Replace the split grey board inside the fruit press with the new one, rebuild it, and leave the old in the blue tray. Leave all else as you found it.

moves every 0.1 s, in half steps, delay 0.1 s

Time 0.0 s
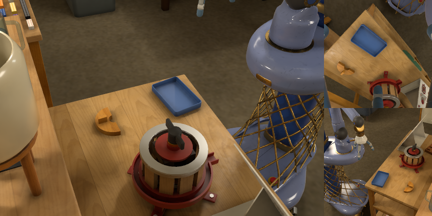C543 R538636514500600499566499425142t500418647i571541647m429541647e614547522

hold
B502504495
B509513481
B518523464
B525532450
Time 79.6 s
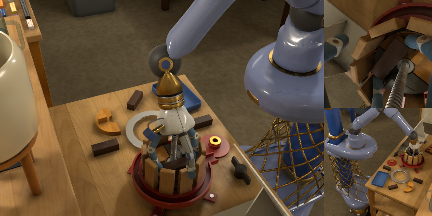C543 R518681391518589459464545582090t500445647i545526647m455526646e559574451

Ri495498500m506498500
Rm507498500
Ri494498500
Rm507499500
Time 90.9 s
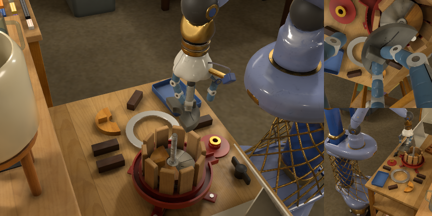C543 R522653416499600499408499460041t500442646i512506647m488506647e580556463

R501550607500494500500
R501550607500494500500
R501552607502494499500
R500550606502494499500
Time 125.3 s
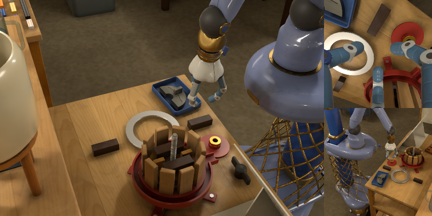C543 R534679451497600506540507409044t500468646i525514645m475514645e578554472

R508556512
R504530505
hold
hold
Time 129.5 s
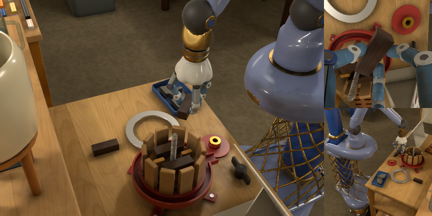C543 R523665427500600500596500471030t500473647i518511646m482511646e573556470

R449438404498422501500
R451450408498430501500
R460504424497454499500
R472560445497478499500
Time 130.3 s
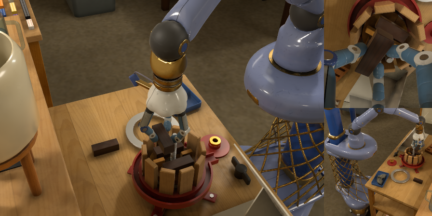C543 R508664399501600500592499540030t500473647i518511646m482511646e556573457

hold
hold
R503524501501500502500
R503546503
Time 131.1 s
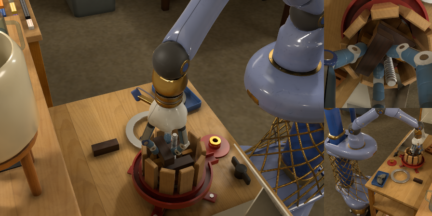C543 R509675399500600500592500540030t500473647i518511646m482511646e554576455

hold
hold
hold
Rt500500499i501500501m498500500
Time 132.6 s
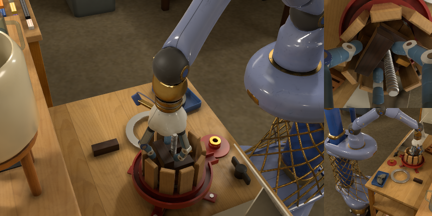C543 R509677399500600500592500540050t500466647i527516646m472516646e554576455

R494412505
R483398510502508499500
R454448530502536499500
R424520550500568500500
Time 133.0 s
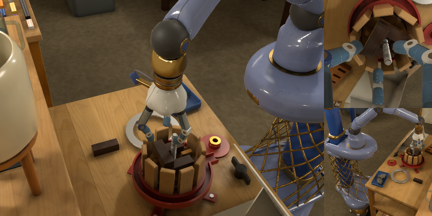C543 R507660400500600500593500537051t500466647i529517647m471517646e557571458

R411562561500592500500e462540493
R413574560500606500500e459550488
R417576558501610502500
R415578559501608502500
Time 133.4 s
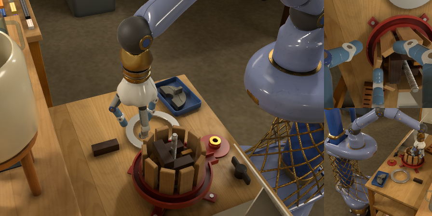C543 R489669412501600500596499473051t500466647i529517647m471517646e550579458

R417578558501600502500
R420578556499590503500
R443572539499558503500
R470560521501524502500
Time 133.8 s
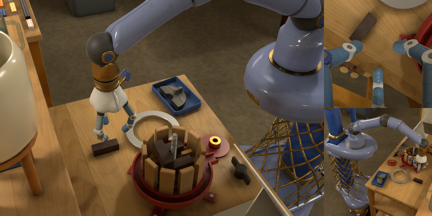C543 R471687425501600500550500414051t500466647i529517647m471517646e538596457

R488538508
hold
hold
hold
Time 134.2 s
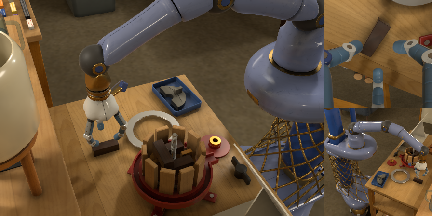C543 R466695427501600501541500409051t500466647i529517647m471517646e535603458

R500518500499500503500
R500536500499502503500
R500548500
R500552500498502501500
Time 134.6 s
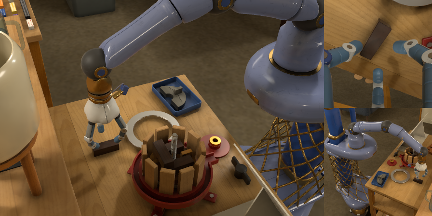C543 R466699427500600500540500408051t500466647i529517647m471517646e535605457

R500540500
R500526500
R500512500
hold
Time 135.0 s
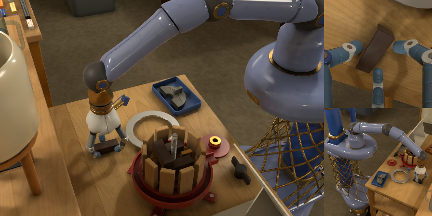C543 R466708427500600499539500408051t500466647i529517647m471517646e533610457

hold
Rt500508500i494497501m506497501
R500500500
Ri494496500m506496500
Ri495497499m506497499
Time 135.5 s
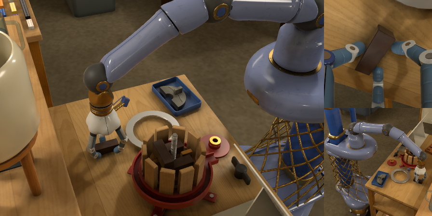C543 R466709427499600499539500408042t500472647i525515648m475515647e533610457

Rt500501499m505497499
Ri496497499m507495498
Ri495496498m507494498
Rt500503498i494495498m506494498
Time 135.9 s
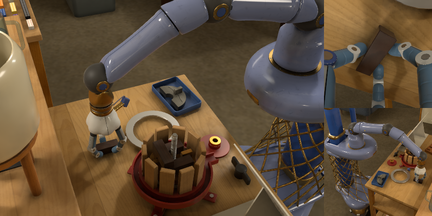C543 R466709427499600499539500408034t500473647i521513647m480512647e533610457

Rt500504498m503495499
Rt500507498i498496499m499497500
Rt500509499i501498501m494499501
hold
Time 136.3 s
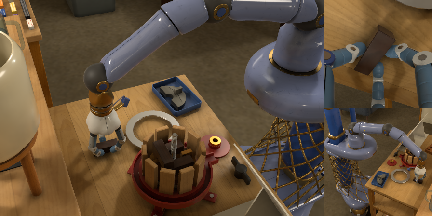C543 R466709427499600499539500408029t500471646i517510646m484509646e533610457

R500496500
R500474500
R503446501
R504416500
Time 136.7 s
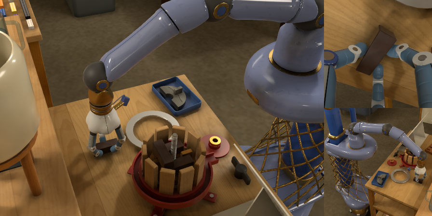C543 R466706427499600499539500408032t500474647i518512647m480512647e534608457

R509396496502506499500
R527392487502526499500
R547398478500548500500
R565410470499568498500e562422476
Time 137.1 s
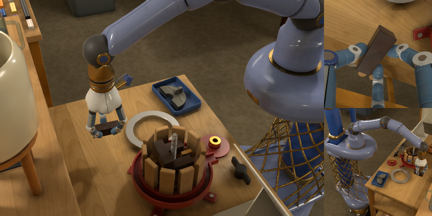C543 R468688427499600500535500406032t500474647i518512647m479512647e539594458

R581422461499582498500
R587432455499586498500
R590438456499586498500
R593438457501588497500
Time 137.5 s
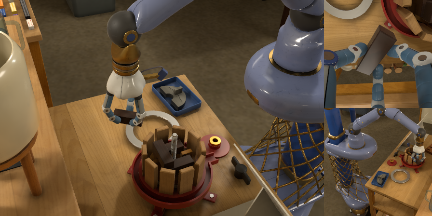C543 R486668418499600499474499404032t500474647i518512647m479512647e555577453

R594438455501588497500
R594440455499582498500
R590454456499572498500
R572504465502548499500
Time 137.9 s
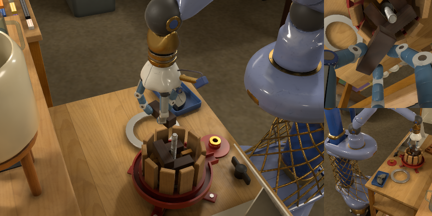C543 R507655408499600499421498439032t500474647i518512647m479512647e572566450

R550556475502524499500
R525570486
R507556497499502498500
R503530501
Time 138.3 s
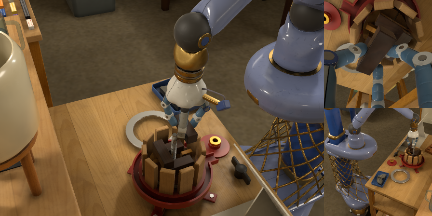C543 R518662403499600500408499460032t500474647i518512647m479512647e578565446

hold
R500500500
hold
R500504500
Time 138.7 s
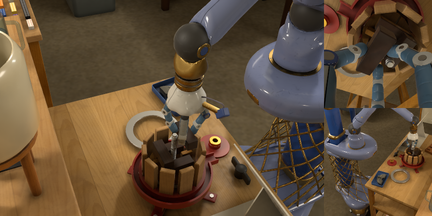C543 R518666403500600500408499460032t500474647i518512647m479512647e577566445

R501522502
R501540502500498500500
R498544501
R500536500
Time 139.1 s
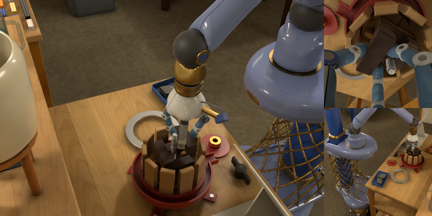C543 R518671403500600500409500459032t500474647i518512647m479512647e576568444

R501526502
R500518500
R500510500
hold
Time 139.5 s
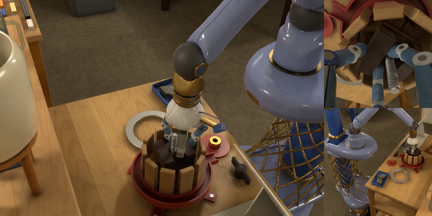C543 R518678403500600500409500459032t500474647i518512647m479512647e574570442

hold
Rt500500499i501500500m501500500
Rt500499500i500499500m501500500
Ri501500500m499500500
Rt500499500i502501500m498500500
Rt500498500i503501500m497501500
Rt500497500i503501500m496501500
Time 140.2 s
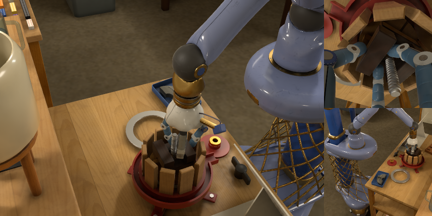C543 R518678403500600500409499459035t500472647i519513647m479513647e574570442

R500498500t500493500i509504500m493504500
Rt500495499i509504499
Rt500498499
hold
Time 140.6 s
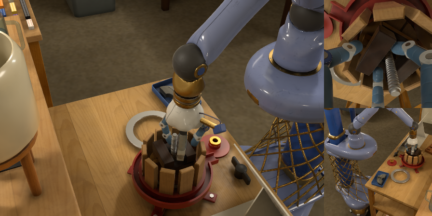C543 R518678403500600500409499459049t500466647i527516647m472516647e574570442

R500486500t500507500i493495500m507496499
R500460500t500512500i490494500m512493499
R501430502t500512500i490494500
R499404503t500512500i489494500m510494500e528470522
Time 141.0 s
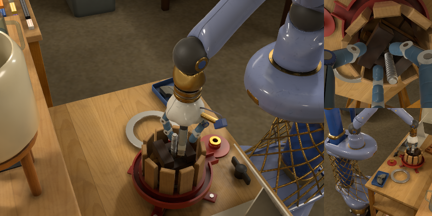C543 R518672403499600500409499459034t500475647i522513647m479512647e575569443

R489406525500508500500t500503499i496497499m504498499
R475438560502520499500t500508497i489493495m511494495
R462480590503536497500t500503500i497498500m502499500
R458514601500554496500t500505499i494497498m506496498
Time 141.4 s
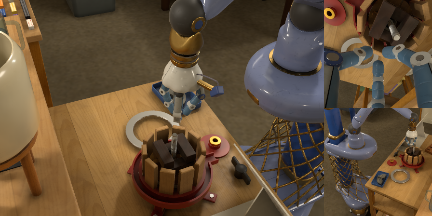C543 R515655412499600500405499469013t500484645i512507644m489507644e579562450

R455532604500566496500t500498501i503502502m497502502
R456536606500570496500t500502499i498499499m502499499
R458538605500572496500t500507497i491495496m508495496
R456538606501572497500t500500501i499500500m500500501
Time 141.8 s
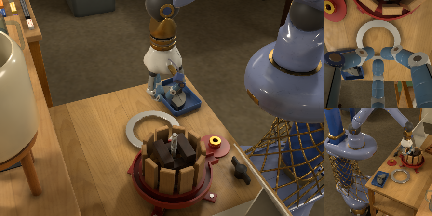C543 R505662435503600499402504520010t500486645i511506645m490506645e573562455

R457542603501572497500t500503499i495497498m505497498
R460552600498572496500t500496502i506504503m494504503
R465566591497570497500t500497502
R470582578497568499500e444546502
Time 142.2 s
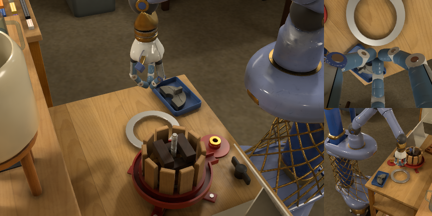C543 R495673457505600495428507569007t500487645i509505645m491505645e562568457

R477594559498556501500
R484604538498538501500
R491596524498522501500
R496574511501508502500
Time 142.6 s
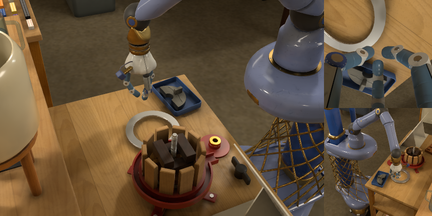C543 R490695469505600492458509590014t500485647i513508646m487508646e549579458

R500546500
R502520499
hold
hold
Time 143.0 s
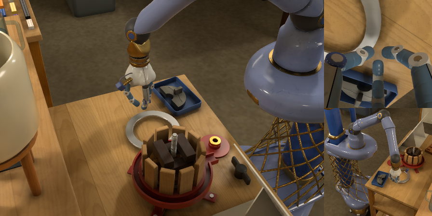C543 R490704470504600492460509591014t500485647i513508646m487508646e544585459

hold
hold
Rt500493499i496497500m504497500
Rt500494498
Rt500493499
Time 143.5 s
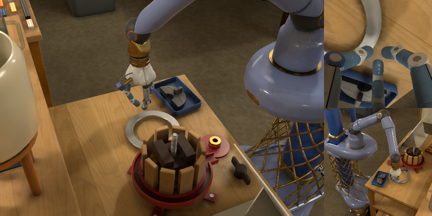C543 R490703470504600492460508591014t500483647i512507646m488507646e544585459

Rt500490500i498499500m502499500
Rt500489501
Rt500488501
Rt500488500
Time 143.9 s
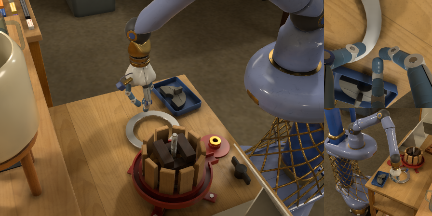C543 R490703470503600492460508591018t500470646i509505647m491505647e544585459

Rt500491500
hold
hold
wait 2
R500504500
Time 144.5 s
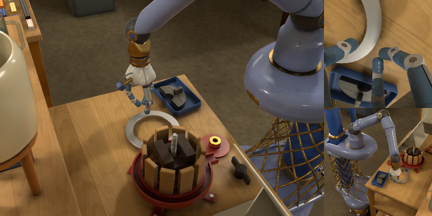C543 R490703470503600492460508591025t500459646i509505647m491505647e544585459

R499510498
R499512498
R500510500
R501510502
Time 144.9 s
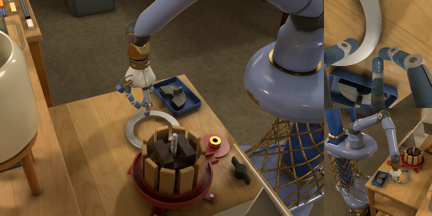C543 R490705470504600492460509591025t500459646i509505647m491505647e544586459

R500510500
R500510500
R500510500
R500510500498500501500
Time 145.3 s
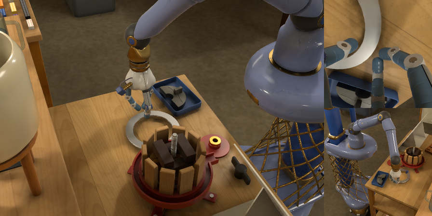C543 R490708470504600492460508591025t500459646i509505647m491505647e543588459

R501510497
R503512497
R503510497
R501510497
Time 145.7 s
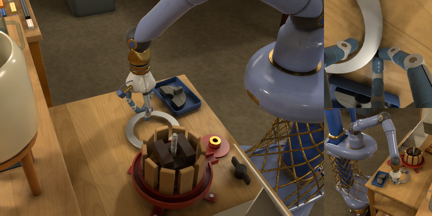C543 R490710469503600492460509591025t500459646i509505647m491505647e542589459

R500510500
R500500500
Ri500501501m500501501
Rm500502501
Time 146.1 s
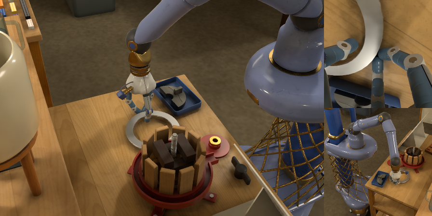C543 R490711469503600492460509591024t500459646i508505646m492504646e541590459

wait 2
Ri501501501m499502501
Rt500501500i499499500m501499500
Rt500504500i495497500m504497500
Rm505497500
Rt500505500
Rt500505500
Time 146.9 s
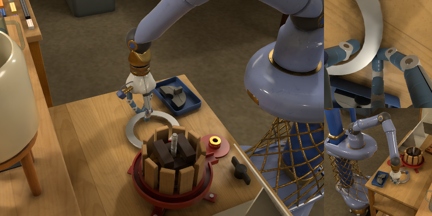C543 R490711469503600492460509591019t500463646i506503648m493503648e541589459

Rt500505500
Rt500505500
Rt500504499i491495495m509495495
Rt500514495i479488485m521488485
Rt500523490i469483473m531483473
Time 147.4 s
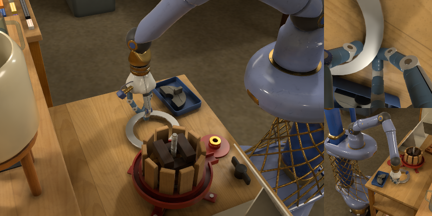C543 R490711469503600492460509591015t500467647i506503648m494503648e542589459

Rt500525488i467482469m533483469
Rt500526489i466482470m533483470
Rt500525489i467482470
hold
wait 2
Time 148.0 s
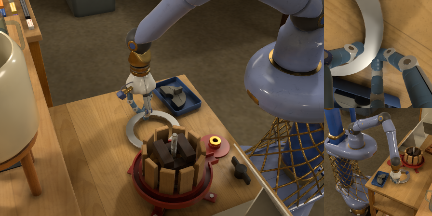C543 R490711469503600492460509591011t500469646i505501647m495501647e542590459

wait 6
R500492500
R500484500499500498500
R500478500
R500472500
R500450500
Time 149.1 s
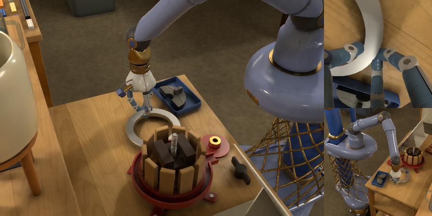C543 R490708469504600492460509591011t500469646i505501647m495501647e543588459

R500426500
R500402496
R500388491
R505384478
